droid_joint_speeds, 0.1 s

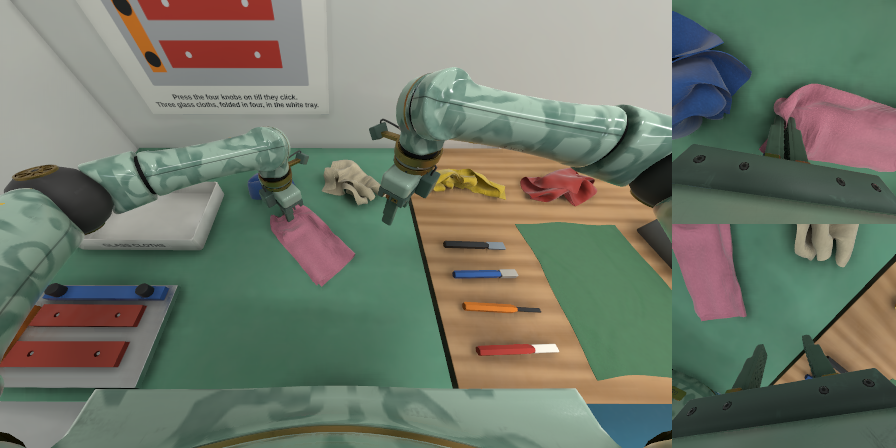R joints 95 35 -84 111 125 -114 63, 455 -123 932, 0 1 -100, 77 -64 -1, 50. L joints 84 28 -88 87 107 -99 40, 530 127 813, -1 -2 -100, -76 -65 2, 3. Torso joints 267. Base. Head 0 55. Camera 168 0 1290, 57 0 -82, 0 -100 0

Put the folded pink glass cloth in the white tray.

[0.00, 0.00, 0.00, 0.00, 0.00, 0.00, 0.00, 0.54, 0.00, 0.00, 0.00, 0.00, 0.00, 0.00, 0.00, 0.95, 0.000, 0.000, 0.000, 0.00, 0.00, 0.00]
